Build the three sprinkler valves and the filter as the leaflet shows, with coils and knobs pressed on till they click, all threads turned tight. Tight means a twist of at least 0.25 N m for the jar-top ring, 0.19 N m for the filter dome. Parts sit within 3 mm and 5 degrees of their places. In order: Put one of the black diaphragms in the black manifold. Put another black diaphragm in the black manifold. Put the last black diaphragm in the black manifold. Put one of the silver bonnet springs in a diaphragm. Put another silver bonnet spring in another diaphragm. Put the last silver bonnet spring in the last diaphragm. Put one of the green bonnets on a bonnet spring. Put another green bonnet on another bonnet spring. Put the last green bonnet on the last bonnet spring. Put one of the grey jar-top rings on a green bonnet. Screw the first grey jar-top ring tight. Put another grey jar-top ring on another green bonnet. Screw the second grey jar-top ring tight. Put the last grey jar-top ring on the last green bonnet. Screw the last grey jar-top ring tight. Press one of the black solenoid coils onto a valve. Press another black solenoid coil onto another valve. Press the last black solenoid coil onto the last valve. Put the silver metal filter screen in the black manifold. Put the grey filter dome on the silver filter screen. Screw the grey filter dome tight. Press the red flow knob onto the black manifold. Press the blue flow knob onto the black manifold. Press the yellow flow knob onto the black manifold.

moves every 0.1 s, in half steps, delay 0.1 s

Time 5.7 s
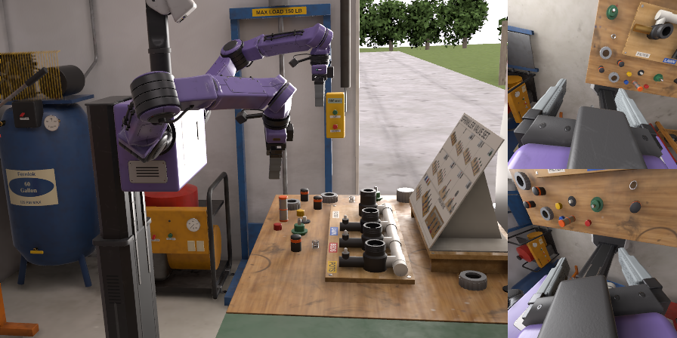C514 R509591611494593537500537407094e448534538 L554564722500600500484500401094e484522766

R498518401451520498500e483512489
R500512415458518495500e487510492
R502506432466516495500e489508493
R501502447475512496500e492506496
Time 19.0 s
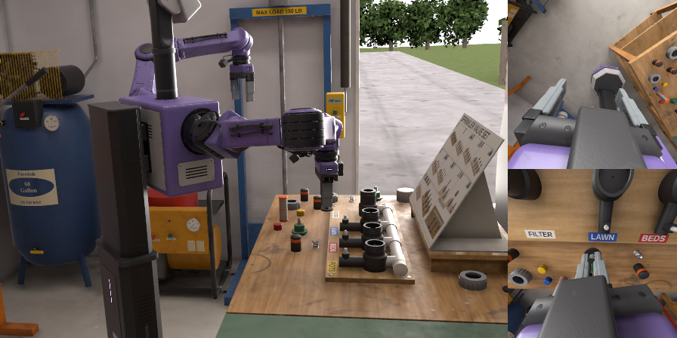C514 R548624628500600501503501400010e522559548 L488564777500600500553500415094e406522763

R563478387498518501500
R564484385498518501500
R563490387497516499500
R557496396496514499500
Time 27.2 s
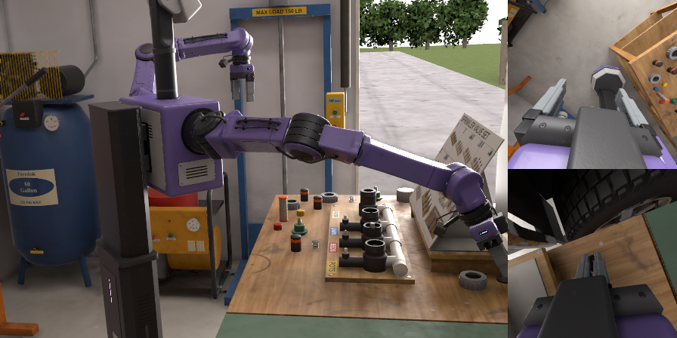C514 R629633526547587483465500406010e527560552 L488564777500600500553500415094e406521763

R435456520500506500500e402636443
R426442519499510498500 L501500502
R412436526497512499500
R404436541498512501500 L499500503
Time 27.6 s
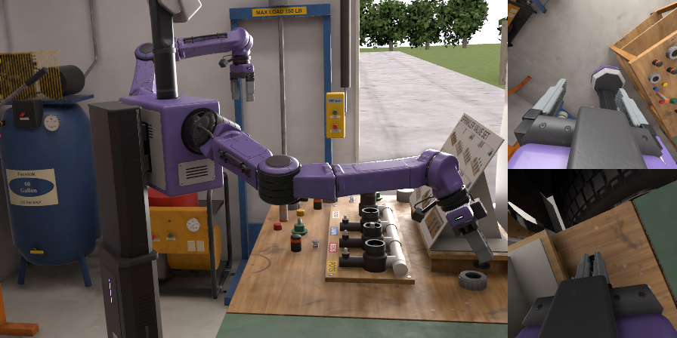C514 R618625530547587482462501407010e510580540 L488564777500600500553500415094e406521763

R407442562498512501500e441544489
R417454579499512503500e459528493
R430466598499512503500e477510495
R443476611499510504500e494496496
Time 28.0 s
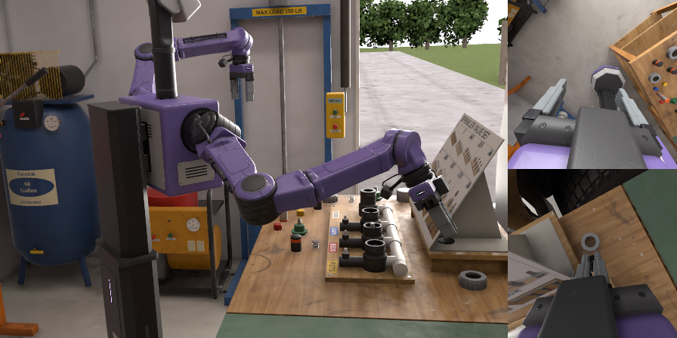C514 R602615541546586478455501410010e498590537 L488564777500600500553500415094e406521763

R452484618501510504500
R457492622501510502500
R463500627501510502500
R468506627501510502500
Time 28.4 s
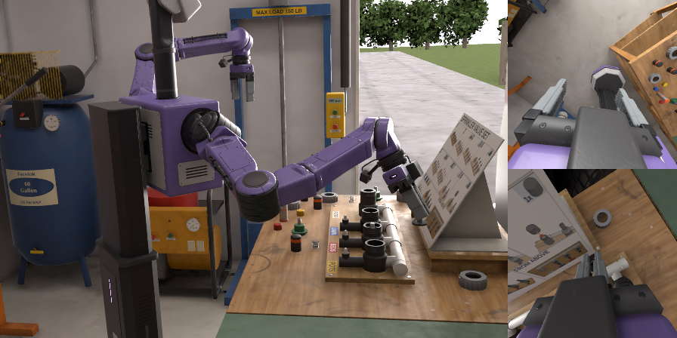C514 R594611562544586475450500414010e498588537 L488564777500600500553500415094e406521763

R472510628501510504500
R472514628501510502500
R472518628501510502500
R470520627501510502500
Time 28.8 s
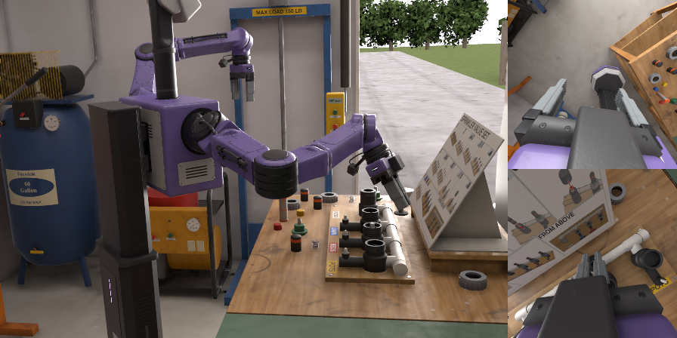C514 R589613585542586472444500417010e508577538 L488564777500600500553500415094e406521763

R464520624501510502500
R462522617501508502500e576408567
R460520605501508502500
R462518585
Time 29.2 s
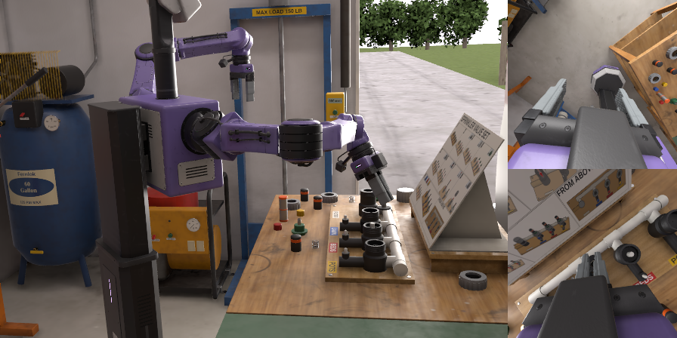C514 R583616607541586469439500421010e522561547 L488564777500600500553500415094e406521763

R465516565503506503500
R474512543
R484506522
hold
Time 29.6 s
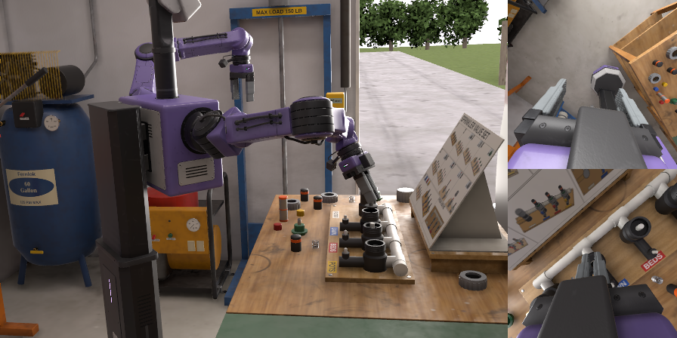C514 R578618618539586468437500423010e530551557 L488564777500600500553500415094e406521763

hold
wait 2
R500502500
R501506497
R501510497
